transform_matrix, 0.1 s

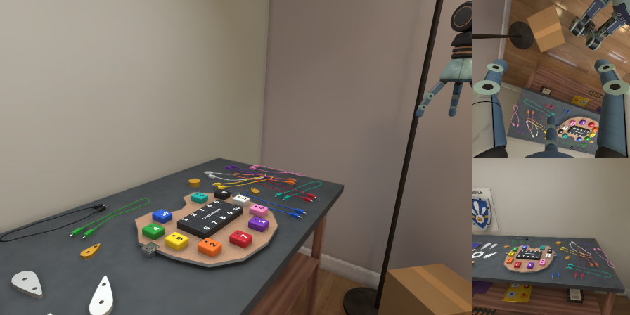R 335 -217 1069, 0 0 -100, 0 100 0, 142, tips 0 -82 147, 71 41 147, -71 41 147. Base. Camera 305 786 1143, 61 -75 -27, -77 -64 3
matrix: -1.000 0.000 0.000 0.335 0.000 1.000 0.000 -0.217 0.000 0.000 -1.000 1.069; gripper: 0.142; thumb: 0.000 -0.082 0.147; index: 0.071 0.041 0.147; middle: -0.071 0.041 0.147
base: 0.000 0.000 0.000

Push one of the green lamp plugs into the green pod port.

matrix: -1.000 0.000 0.000 0.336 0.000 1.000 0.000 -0.217 0.000 0.000 -1.000 1.069
base: 0.023 0.027 0.007
